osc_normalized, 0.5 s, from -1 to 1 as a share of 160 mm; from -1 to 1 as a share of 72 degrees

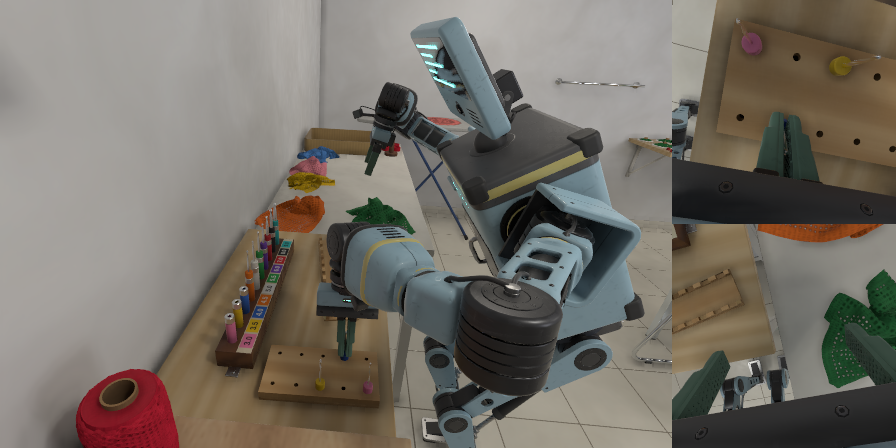R 396 -249 227, 26 0 -96, 0 -100 0, 110. L 429 333 48, -1 27 -96, 100 3 -1, 4. Base. Camera 429 841 567, 5 -89 -45, -100 -8 4

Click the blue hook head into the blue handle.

[0.000, 0.000, 0.000, 0.000, 0.000, 0.000, -1.00, 0.003, -0.005, 0.185, 0.001, 0.002, -0.014, 0.99, 0.000, 0.000, 0.000]
